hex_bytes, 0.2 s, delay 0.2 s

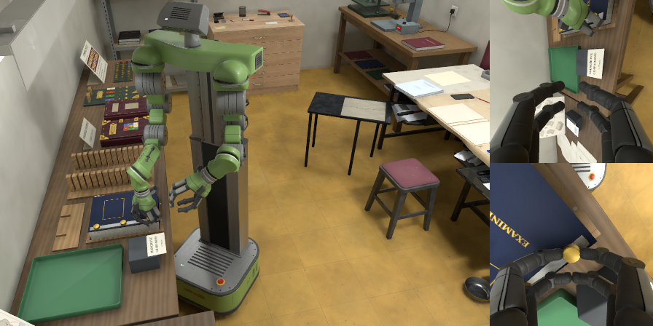R -424 1163 1195, -3 100 -5, 87 0 -48, 19, tips 19 -17 130, 18 18 131, -18 7 126, -18 -7 126. L -252 930 1049, -73 67 -13, 66 75 12, 20, tips 18 18 147, 18 -18 146, -18 -18 146, -18 18 147. Base. Camera 1208, -1 58 81, 100 1 0

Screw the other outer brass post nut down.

8127B17FF848800D0BF878008008008008007F4800800800800800800800800800800800800D81800800800800800800800800800800800800800800800
